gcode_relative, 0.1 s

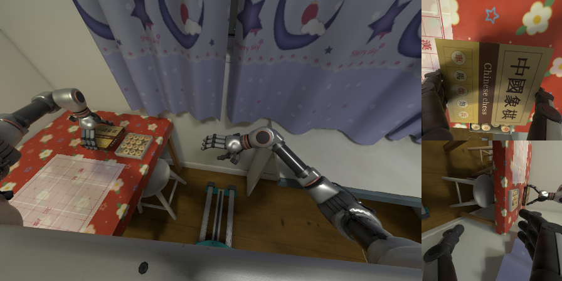R 502 28 130, 7 82 -57, 2 57 82, 100, tips 0 -61 146, 23 57 147, 0 56 147, -23 56 147. L 583 631 84, -2 -1 -100, 100 -7 -2, 126, tips 0 84 140, 23 -83 140, 0 -83 140, -23 -84 140. Base. Head 5 50. Camera 126 6 651, 64 6 -76, 9 -100 0

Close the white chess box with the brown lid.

T1 G91 G1 X1.0 Y21.2 Z-9.0 A3.9 B-0.4 C-0.9 S85.0
T1 M100 (thumb) 0.0 2.1 0.1
T1 M100 (index) 0.0 -3.3 0.0
T1 M100 (middle) 0.0 -3.3 0.0
T1 M100 (ring) 0.0 -3.4 0.0
T2 G91 G1 X1.0 Y-23.0 Z-0.8 A0.0 B0.3 C0.0 S126.1
